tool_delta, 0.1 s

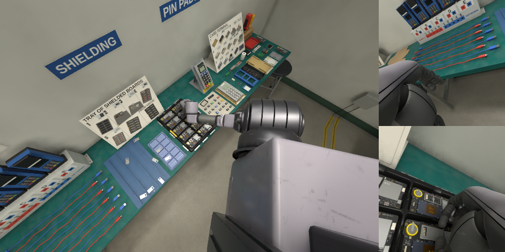R -37 891 526, 0 100 0, -39 0 92, 5, tips 15 33 109, 22 61 110, 5 43 74, -11 40 66, -27 37 59. L -222 706 -375, 0 100 0, 97 0 -24, 96, tips 15 12 123, 26 -105 124, 5 -106 125, -16 -106 122, -40 -102 103. Base. Head -76 66. Camera 900, 0 91 41, 100 0 0

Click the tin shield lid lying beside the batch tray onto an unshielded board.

R501500500500500551495t500502500i499494499m500500501r500500501l500500501 L499499500 B500500500 E500500
